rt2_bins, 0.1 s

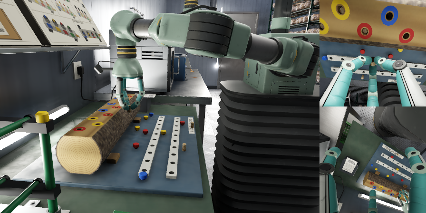R 362 -124 338, 0 0 -100, 0 100 0, 142, tips 0 -82 147, 71 41 147, -71 41 147. L 556 260 142, -2 0 -100, 58 -81 -1, 7, tips 0 12 146, 9 -5 147, -11 -6 147. Base. Camera 392 957 331, 9 -96 -26, -100 -10 2

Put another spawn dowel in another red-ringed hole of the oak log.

0 128 128 128 128 128 128 0 128 128 128 128 128 128 128 128 128 137 118 129 128 128 135 255 128 128 128 128 128 128 128 128 128 128 128 128
